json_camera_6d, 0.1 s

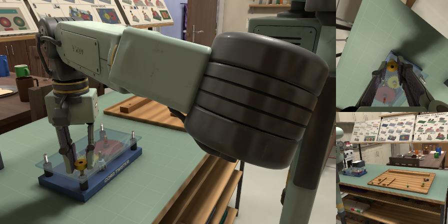R -181 100 546, -1 93 36, -100 2 -7, 25. Base. Camera 384, 0 -93 -36
{"arm": {"position": [-0.181, 0.100, 0.546], "rotation": [0.073, 0.362, -0.929, -0.997, 0.021, -0.070], "gripper": 0.025}, "base": [0.000, 0.000, 0.000]}

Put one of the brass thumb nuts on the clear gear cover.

{"arm": {"position": [-0.181, 0.105, 0.548], "rotation": [0.073, 0.361, -0.930, -0.997, 0.021, -0.070], "gripper": 0.018}, "base": [0.000, 0.000, 0.000]}
